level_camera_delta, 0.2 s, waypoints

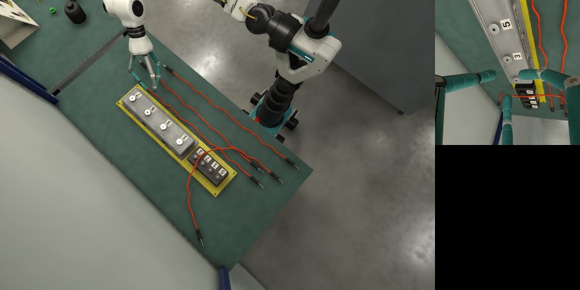R -269 904 472, 7 83 -55, 100 -5 5, 39, tips 0 -26 199, 23 13 200, -23 13 200. Camera 1141, 0 97 25, 100 0 0

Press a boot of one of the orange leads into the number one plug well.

R506517416483469520501i500500499m500500499
